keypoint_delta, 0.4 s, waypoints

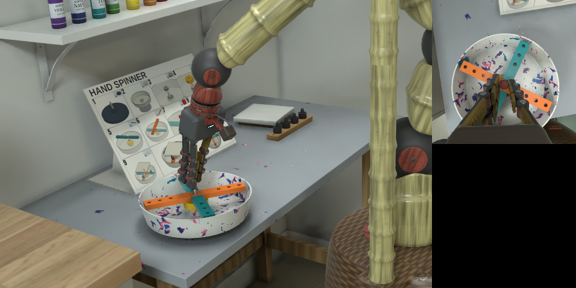R -97 588 1361, -23 95 23, 72 1 70, 18. Base. Camera 703, -3 35 93, 100 8 0

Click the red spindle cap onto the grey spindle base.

R503510497514500511489500487 B500500500
